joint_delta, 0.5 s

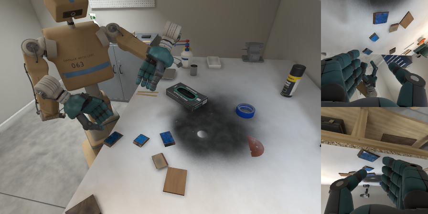R joints 35 12 111 45 -107 -113, 569 -76 104, 34 54 -77, -84 54 1, 44, tips 0 -37 180, 43 33 183, 14 33 183, -14 33 183, -43 33 183. L joints 55 37 87 78 -107 -161, 621 179 243, 20 -64 -75, 90 -19 40, 85, tips 0 57 181, 43 -54 184, 14 -54 184, -14 -54 184, -43 -54 184. Torso joints 499. Camera 1265 -153 660, -68 41 -61, 54 84 -5

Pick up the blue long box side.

R507505505506496508501t500500500i500500500m500500500r500500500l500500500 L506505502505498505501t500501500i500500500m500500500r500500500l500500500 T485
